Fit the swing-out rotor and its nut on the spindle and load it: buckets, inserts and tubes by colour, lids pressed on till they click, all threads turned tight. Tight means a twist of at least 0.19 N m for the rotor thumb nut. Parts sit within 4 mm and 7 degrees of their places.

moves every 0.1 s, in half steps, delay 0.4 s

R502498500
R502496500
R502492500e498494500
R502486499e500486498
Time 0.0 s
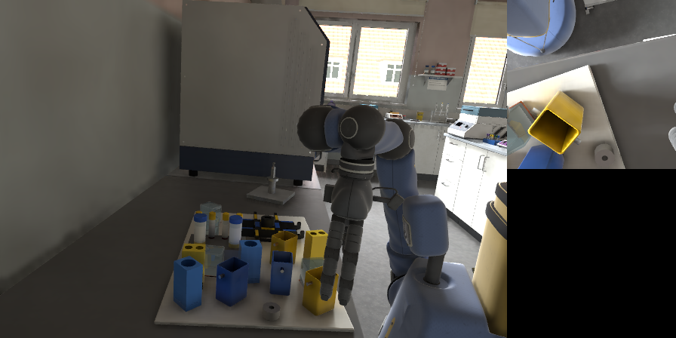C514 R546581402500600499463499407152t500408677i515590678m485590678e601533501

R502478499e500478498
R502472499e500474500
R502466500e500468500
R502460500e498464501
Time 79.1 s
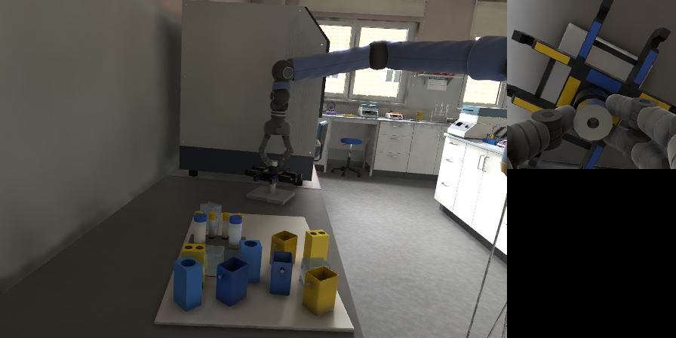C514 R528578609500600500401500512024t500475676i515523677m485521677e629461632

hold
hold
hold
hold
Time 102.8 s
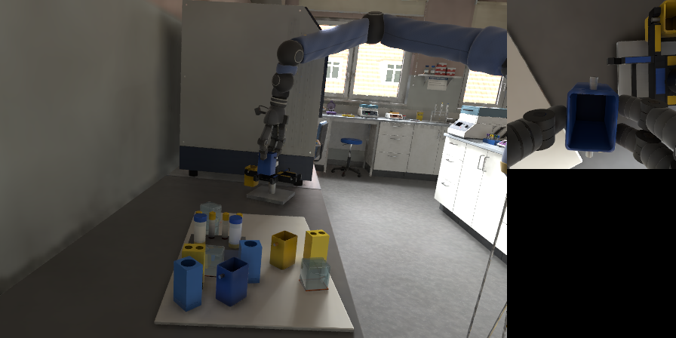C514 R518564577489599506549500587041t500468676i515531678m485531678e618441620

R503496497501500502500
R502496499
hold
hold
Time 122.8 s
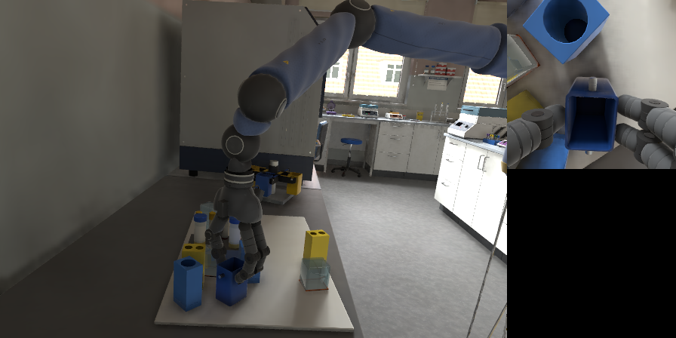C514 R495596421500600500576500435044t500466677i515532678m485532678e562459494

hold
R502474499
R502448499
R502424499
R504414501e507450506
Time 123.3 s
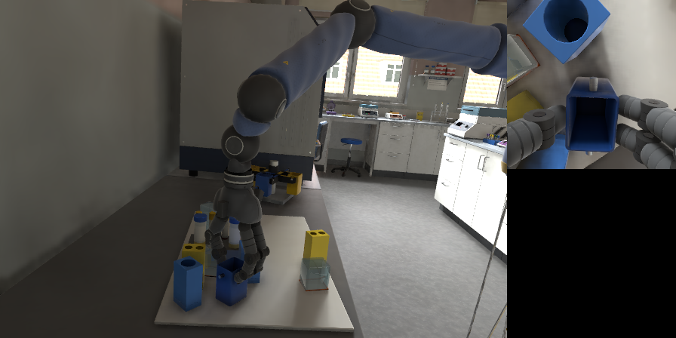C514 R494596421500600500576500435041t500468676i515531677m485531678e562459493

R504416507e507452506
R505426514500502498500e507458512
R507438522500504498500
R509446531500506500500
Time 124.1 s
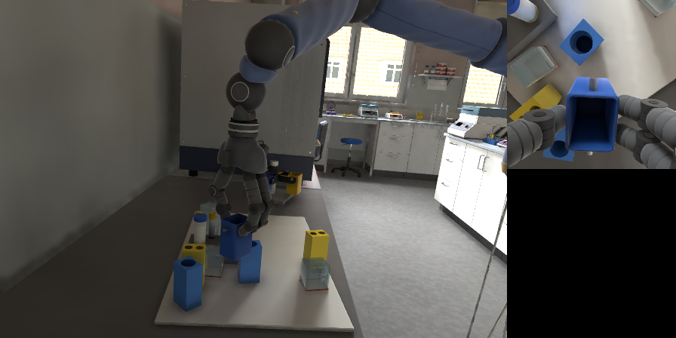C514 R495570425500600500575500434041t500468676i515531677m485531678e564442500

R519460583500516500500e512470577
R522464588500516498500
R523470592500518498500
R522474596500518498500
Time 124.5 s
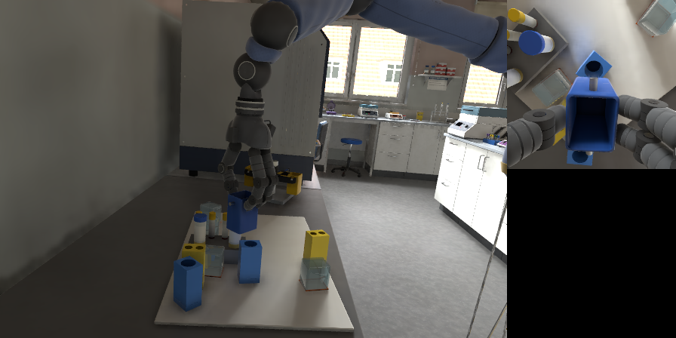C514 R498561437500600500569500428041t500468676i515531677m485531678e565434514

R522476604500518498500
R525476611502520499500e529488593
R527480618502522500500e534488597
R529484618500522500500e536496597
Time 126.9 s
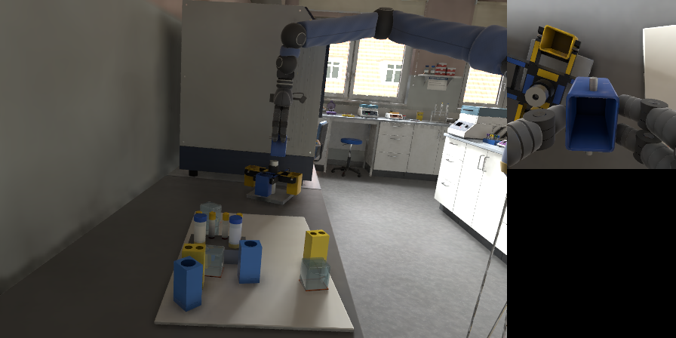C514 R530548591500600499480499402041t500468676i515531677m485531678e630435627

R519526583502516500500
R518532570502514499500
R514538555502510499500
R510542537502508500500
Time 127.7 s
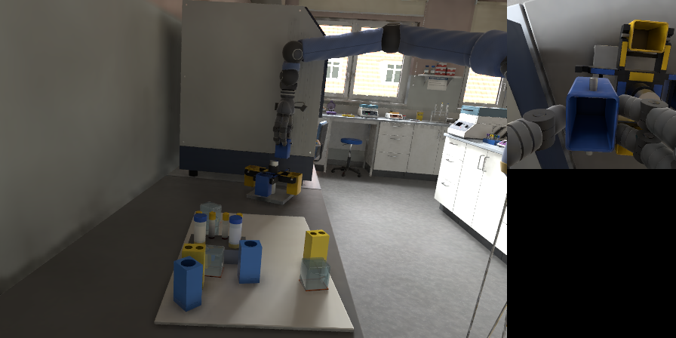C514 R537560627500600500459500409041t500468676i515531677m485531678e642445636

hold
R503492497500500500500
R503498497
R501516494
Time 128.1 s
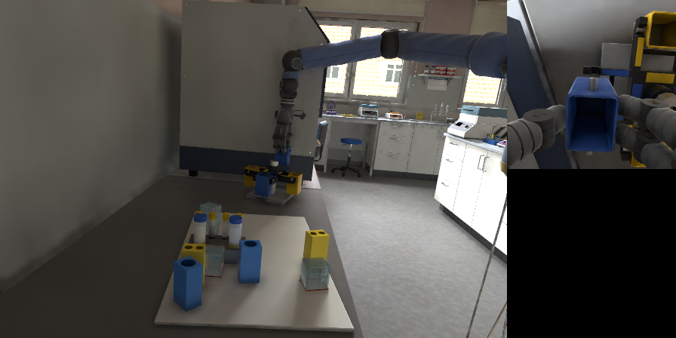C514 R538567630500600500457500410041t500468676i515531677m485531678e643450637

R500534492502500500500
R499550494e482530496
R501558496e486540499
R504562499e488538499
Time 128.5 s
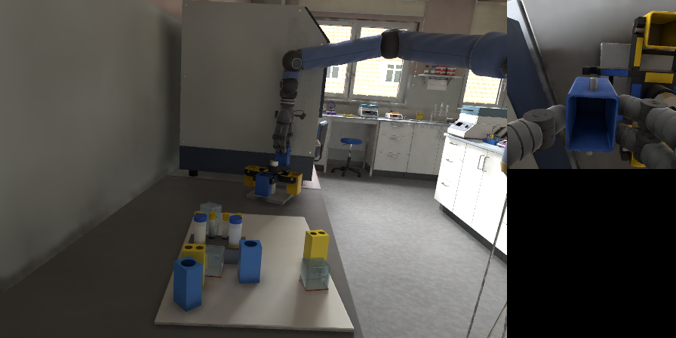C514 R538568630500600500457500410041t500468676i515531677m485531678e642451637

R502556499e484532496
R503544497e488530497
R503528497e490528498
R502510499e494516499
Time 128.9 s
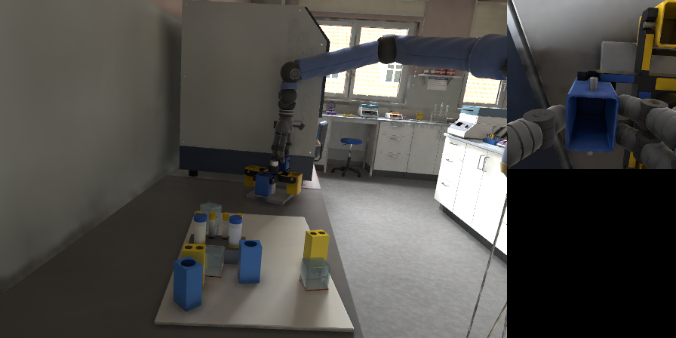C514 R538579629500600501457501410041t500468676i515531677m485531678e640455637

R503500497e496510499
Re493506496
hold
hold
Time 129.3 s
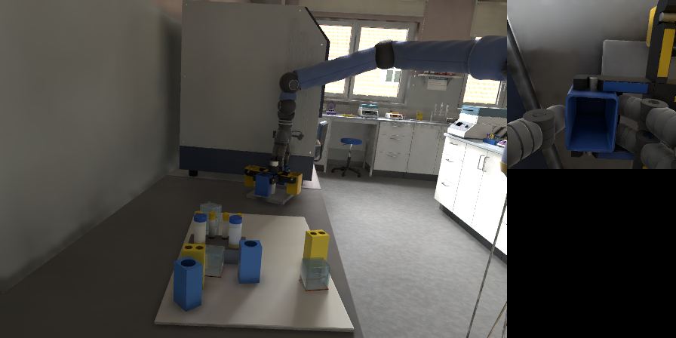C514 R538589630500600501457501410041t500468676i515531677m485531677e639461637

hold
Rt500511497i500492499m500492499
Rt500504499i500497500m500497500
R502496499t500499500i500501500m500501500
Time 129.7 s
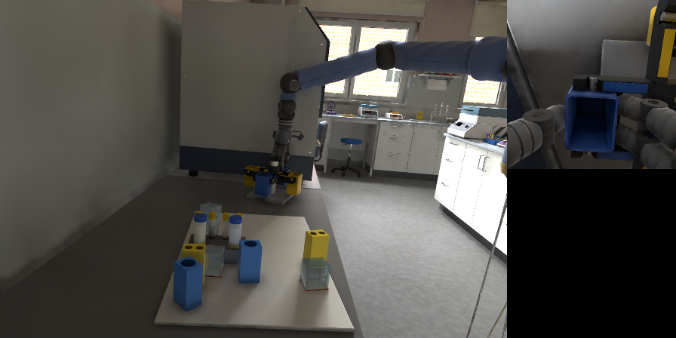C514 R538589629500600500457500410041t500468676i515531677m485531677e639462637

Rt500498500i500502500m500502500
Rt500498500i500503500m500503500
Ri500503500m500503500
hold
R503492497
R503474497
R503452497
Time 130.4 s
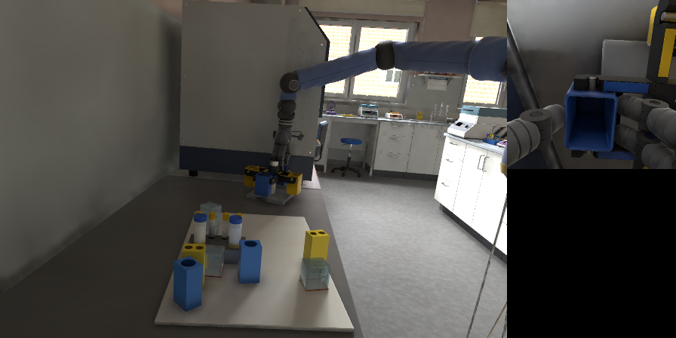C514 R538589629500600500457500410045t500464676i515532677m485532677e639462637

R504432493t500499500m500501500
R504426484500498500500i500501500
R506432468500496500500i500502501
R505446452500494500500i500501501e491478494
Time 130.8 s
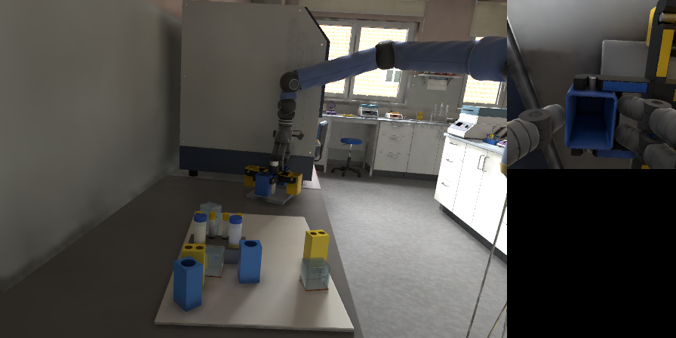C514 R538587629500600501457501410047t500464676i515534677m485534677e640461637

R505460435500492498500m500501501e487482493
R505470421500490498500e478486489
R507484403500488498500
R509492387500486500500
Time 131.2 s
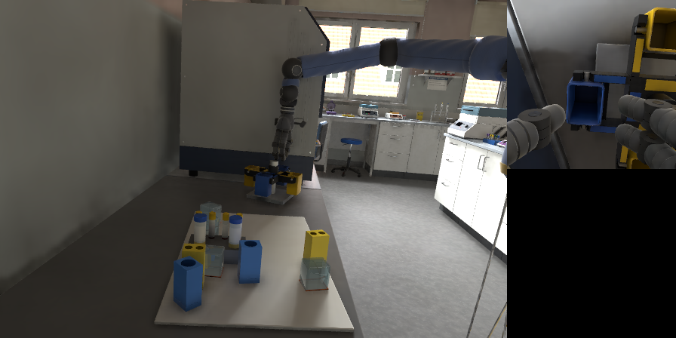C514 R538573626499600501458500409049t500463676i515535677m485535677e643458638

R511496377498484500500
R510496373498484500500e457490475
R510496371498484500500e453486472
R511496369498484500500e450490469
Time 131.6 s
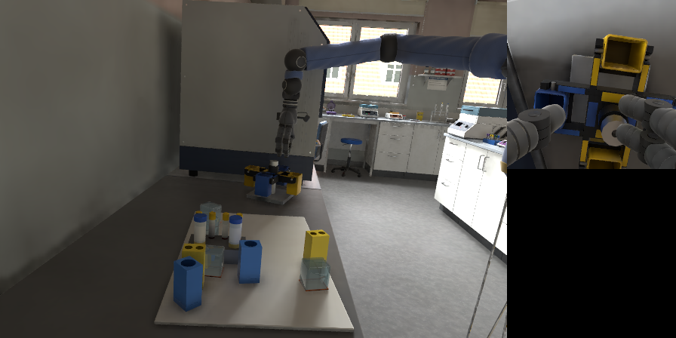C514 R539567610500600501465501406050t500463676i515535678m485536678e640454637

R510498373498484500500e445490464
R510498373498484500500e443490462
R510496373498482500500e440490457
R510496371498482500500e437492452
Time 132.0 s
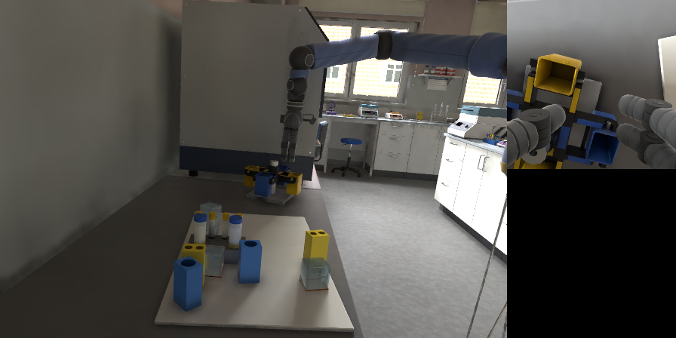C514 R540567583499600501476501403050t500463676i515535678m485536678e632452632

R510496371498484500500e433494445
R510498371498484500500e432494440
R508500372498484500500e431498436
R510500371498484500500e430500430
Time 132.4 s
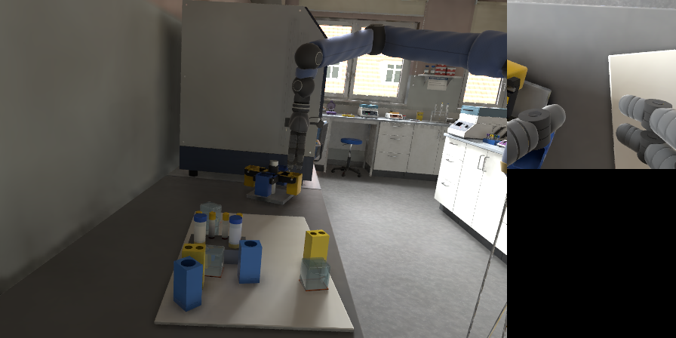C514 R542567552499600501490501400050t500463676i515535678m485536678e615448620

R510502373498484500500e433498426
R510502373498482500500e433496418
R510504373498482500500
R510506373498484500500
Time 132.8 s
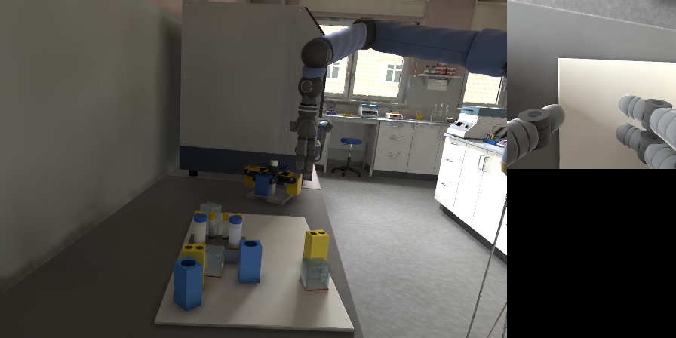C514 R543567528499600501501501400050t500463676i515535678m485536678e604446610

R511512377500484500500e439510409
R510514381500484500500e444510408
R508518389498486500500e451514412
R507522401498488500500e459520422
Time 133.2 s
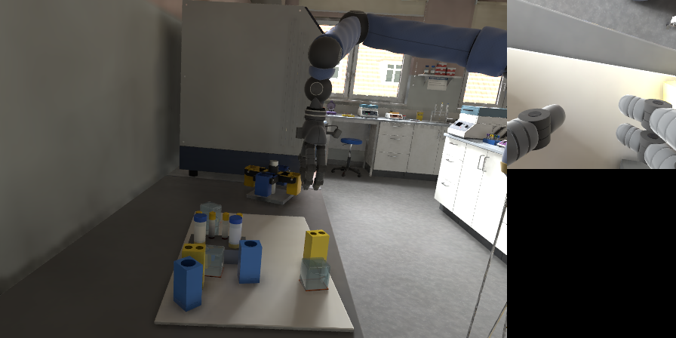C514 R545568501500600501514501401050t500463676i515535678m485536678e589445591

R507528419498490501500e468522435
R506530440500492502500e475526449
R505530460e483524467
R506528477498498500500
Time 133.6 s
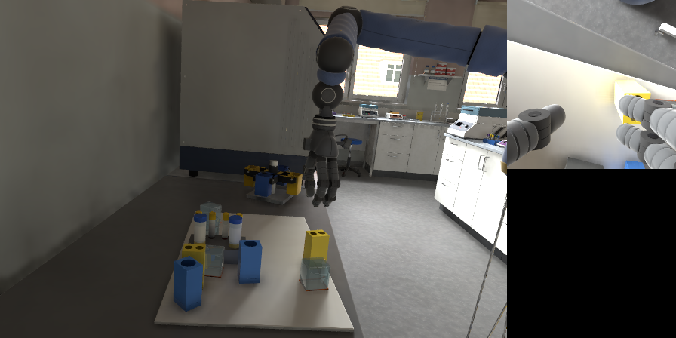C514 R546572476500600501525501403050t500463676i515535678m485536678e576446570

R503518488
hold
hold
hold
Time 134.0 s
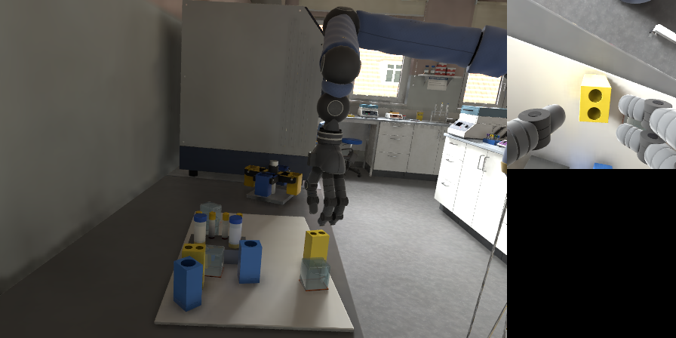C514 R547580461500600501530501405050t500463676i515535678m485536678e570452557

R502496499
hold
hold
R502496499
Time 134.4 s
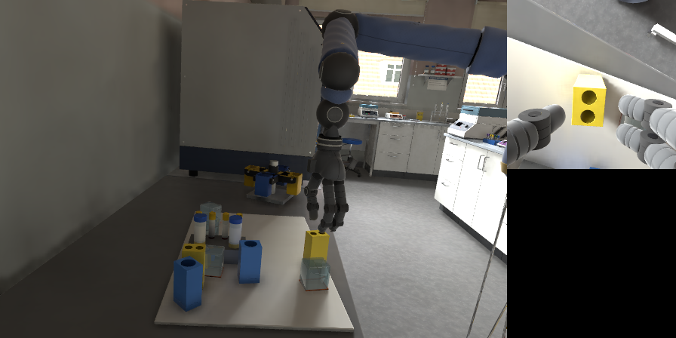C514 R547581461500600500531500405050t500463676i515535678m485536678e569452557

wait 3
R498520500
R496542501501500502500
R500550500
R502542499t500504500i500496500m500495500
R502526499t500512500i500488500m500487500
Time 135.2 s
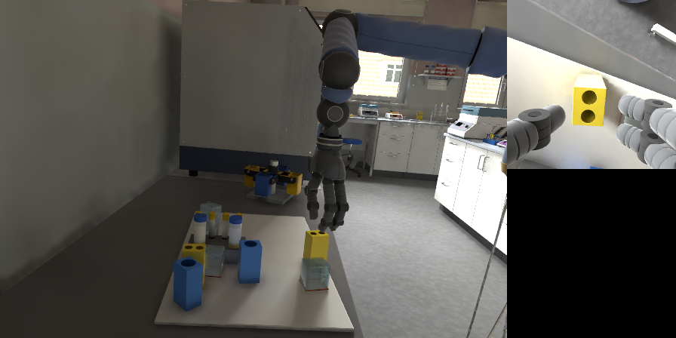C514 R547581461500600500531500405050t500463676i515535678m485536678e569453557

Ri500488500m500487500
R502500499t500501500i500499500m500498500
Rt500503498i500498498m500498498
Rt500509496i500494497m500494497
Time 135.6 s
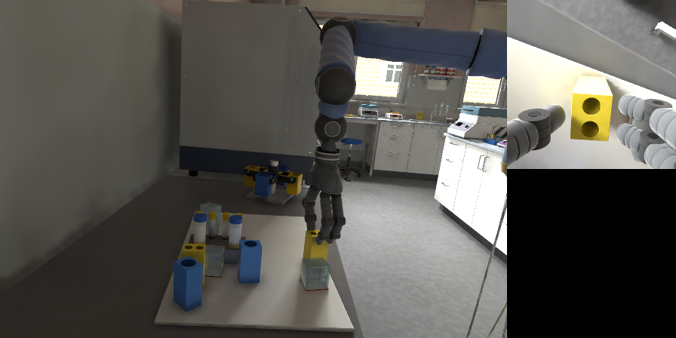C514 R546591461500600500531501405048t500464676i515535678m485535678e568459556

Rt500515495i500490497m500490496
Rt500513496m500490497
Rt500513496i500490497m500489497
R502494499
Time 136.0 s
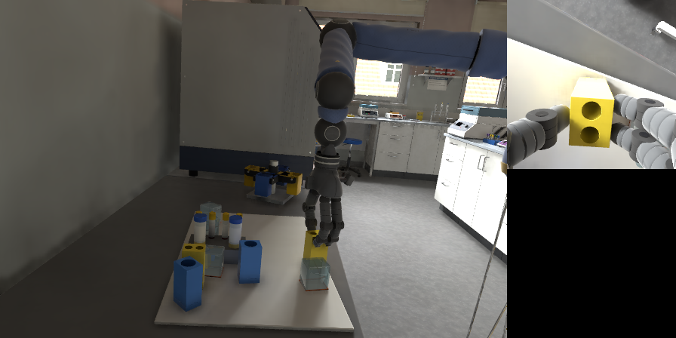C514 R547592461499600500531500405035t500470676i515528678m485528678e568460556

R502472499
R502448499e505470505
R502432500e508454508
R503430505
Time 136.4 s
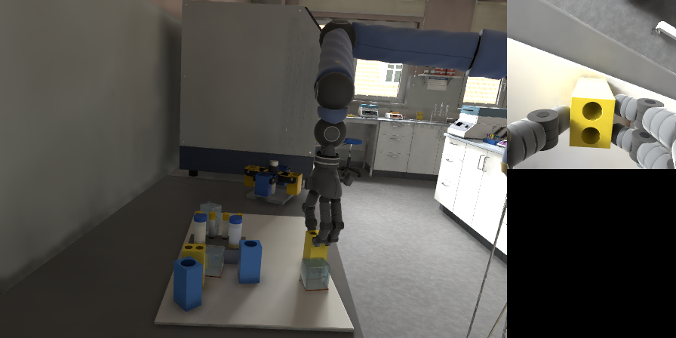C514 R546592461499600500531500405033t500472676i515528677m485527678e568460556

R498436516500498500500
R493444527500494498500
R490452543500492498500
R487454554500492500500
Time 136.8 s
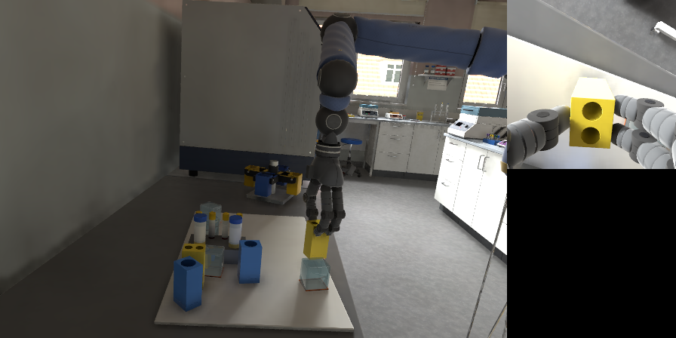C514 R546584462499600500531500405033t500472676i515527677m485527678e569454557

R483460570500490500500e532474557
R480464582502488500500e535472560
R478468591502486500500
R476472599502484500500
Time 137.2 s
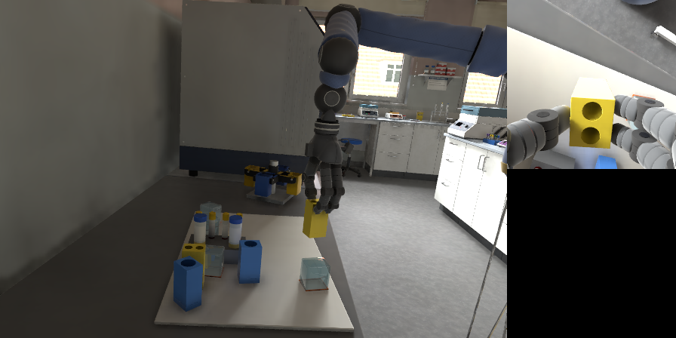C514 R545572468500600500534500406033t500472676i515527677m485527678e573446564

R472478606500484500500
R471480612500482500500e551490572
R470484618502482500500
R469486620502482500500
